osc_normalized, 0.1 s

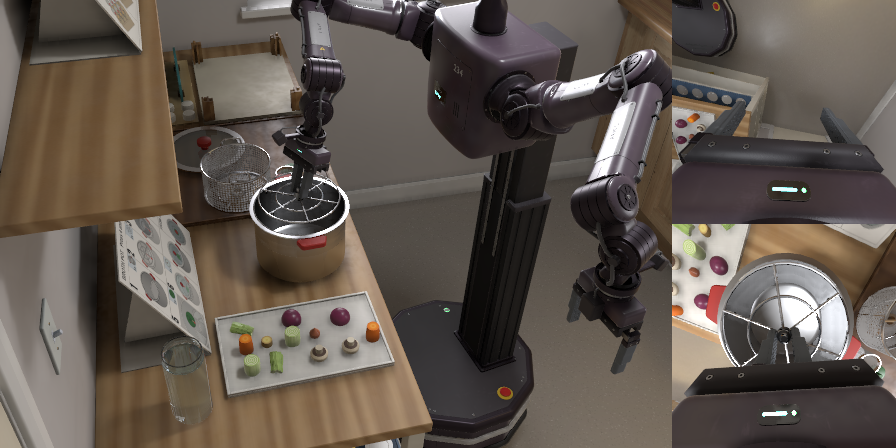R 499 -17 202, 24 9 -97, 33 -94 0, 21. L 227 695 319, 0 0 -100, 0 100 0, 110. Base. Camera 943 1296 1263, -29 -71 -64, -93 37 1

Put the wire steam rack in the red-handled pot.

[0.000, 0.000, 0.000, 0.000, 0.000, 0.000, 1.00, 0.000, -0.002, 0.001, 0.000, 0.000, 0.000, -1.00, 0.000, 0.000, 0.000]
